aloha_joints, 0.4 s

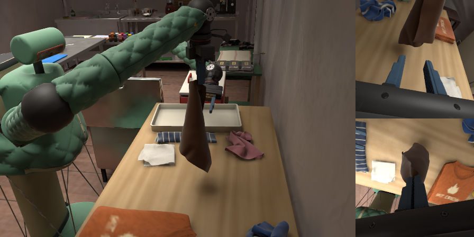R joints 126 43 -98 88 115 -107 21, 777 -260 422, 0 0 -100, 44 -90 0, 2. L joints 112 33 -111 95 -10 44 -70, 792 -73 227, -16 -88 -45, -99 12 10, 34. Torso joints 504. Base. Camera 799 -1165 746, -10 88 -46, 99 9 -4
[1.961, 0.570, -1.941, 1.651, -0.180, 0.766, -1.217, 0.31, 2.194, 0.745, -1.713, 1.532, 2.011, -1.864, 0.359, 0.02, 0.504, 0.000, 0.000, 0.000]

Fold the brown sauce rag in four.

[1.988, 0.540, -1.952, 1.663, -0.203, 0.749, -1.201, 0.31, 2.224, 0.731, -1.742, 1.516, 2.034, -1.857, 0.124, 0.00, 0.506, 0.000, 0.000, 0.000]
